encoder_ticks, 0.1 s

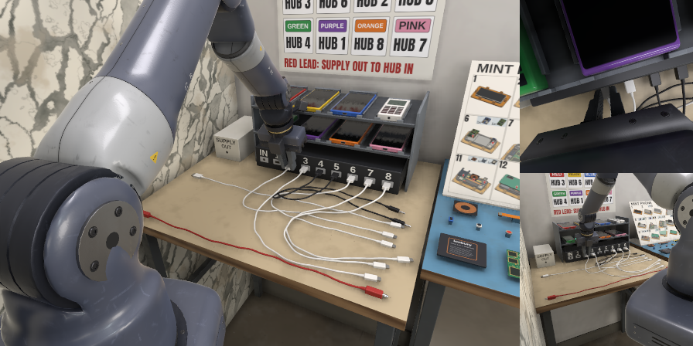R joints 17 63 66 -5 33 12, 654 -190 36, 28 -13 -95, -43 -90 0, 15. Torso joints 520. Base. Camera -161 -203 471, 87 10 -49, 7 -100 -7
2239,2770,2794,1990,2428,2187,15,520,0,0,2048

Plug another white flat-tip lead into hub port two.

2240,2770,2793,1997,2434,2181,29,520,0,0,2048
